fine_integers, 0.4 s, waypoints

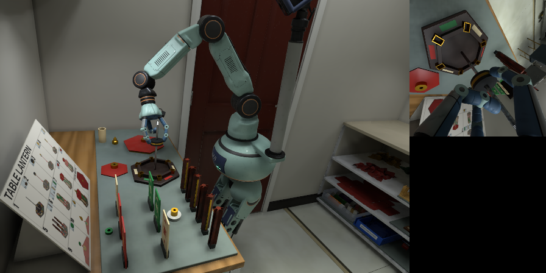R 431 62 159, -10 56 -82, -16 81 57, 49, tips 0 28 103, 31 16 148, -32 15 148. Base. Camera 663 1006 626, -40 -82 -40, -92 38 13
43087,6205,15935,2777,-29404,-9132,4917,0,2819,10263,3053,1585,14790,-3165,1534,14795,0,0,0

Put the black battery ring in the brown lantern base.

43058,6150,7644,2765,-29441,-9074,3441,0,2819,10259,2151,1368,14596,-2157,1341,14579,-14,23,2
